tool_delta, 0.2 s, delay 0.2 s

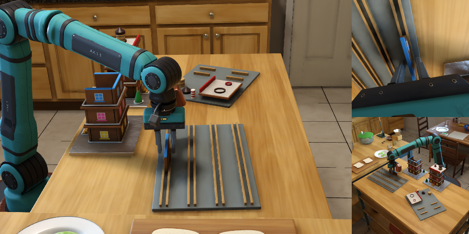R -59 685 1157, 0 100 0, -100 0 3, 29. Base. Camera 1597, -2 45 89, 100 5 0

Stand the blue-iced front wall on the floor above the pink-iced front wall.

R500500500500500500480 B500500500
